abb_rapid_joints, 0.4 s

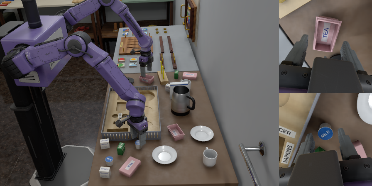R joints 113 -7 -10 77 30 -45 -48, 573 -257 53, 0 0 -100, 73 -68 0, 52. L joints 122 20 2 89 -11 -39 -9, 527 348 69, 0 0 -100, -36 -93 0, 72. Torso joints 765. Base. Camera 769 -1174 937, -16 82 -56, 99 16 -5
T_ROB_R: MoveAbsJ [113.1,-6.8,-9.6,76.6,30.3,-44.6,-47.6], vmax, fine, tool0;
T_ROB_R: g_MoveTo 52.4;
T_ROB_L: MoveAbsJ [122.0,19.7,1.6,88.5,-11.3,-39.5,-8.9], vmax, fine, tool0;
T_ROB_L: g_MoveTo 72.0;
Set_torso [764.7];
Set_base [0.0,0.0,0.0];

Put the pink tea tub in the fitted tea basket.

T_ROB_R: MoveAbsJ [109.6,-6.6,-9.6,74.4,30.0,-43.0,-48.1], vmax, fine, tool0;
